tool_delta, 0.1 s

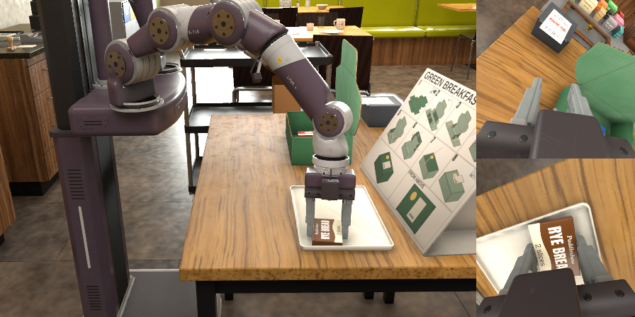R 169 502 838, -2 99 -14, -99 0 16, 57. L 199 354 1532, 83 56 0, 24 -35 -90, 40. Base. Camera 520, -1 38 93, 100 2 0

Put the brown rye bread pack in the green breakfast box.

R500500498500500500490 B500500500
